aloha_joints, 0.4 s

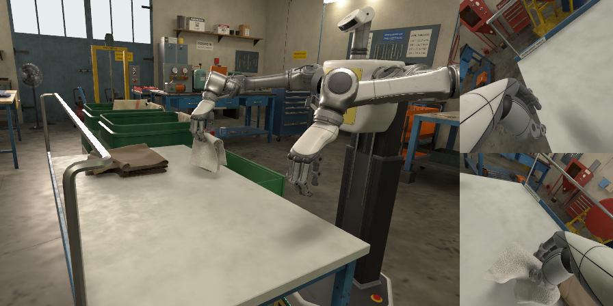R joints 67 52 -64 111 63 -67 40, 661 -116 973, -10 -7 -99, 82 56 -12, 8, tips 17 42 132, 25 65 135, 6 68 134, -11 64 131. L joints 50 91 -57 117 72 -66 59, 575 467 984, -25 -6 -97, -94 -24 25, 30, tips 15 -28 135, 24 -73 135, 7 -73 135, -11 -74 131. Torso joints 720. Base. Camera 993 1029 1236, -35 -90 -26, -94 35 4
[0.880, 1.582, -0.997, 2.036, 1.256, -1.156, 1.031, 0.29, 0.015, -0.028, 0.135, 0.024, -0.073, 0.135, 0.007, -0.073, 0.135, -0.011, -0.074, 0.131, 1.165, 0.909, -1.119, 1.935, 1.098, -1.173, 0.694, 0.08, 0.017, 0.042, 0.132, 0.025, 0.065, 0.135, 0.006, 0.068, 0.134, -0.011, 0.064, 0.131, 0.720, 0.000, 0.000, 0.000]

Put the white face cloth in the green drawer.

[0.880, 1.582, -0.997, 2.036, 1.256, -1.156, 1.032, 0.28, 0.015, -0.028, 0.134, 0.025, -0.073, 0.135, 0.007, -0.073, 0.135, -0.011, -0.074, 0.132, 1.137, 0.957, -1.109, 1.995, 1.031, -1.266, 0.915, 0.00, 0.017, 0.053, 0.128, 0.024, 0.058, 0.132, 0.006, 0.065, 0.133, -0.011, 0.063, 0.131, 0.720, 0.000, 0.000, 0.000]
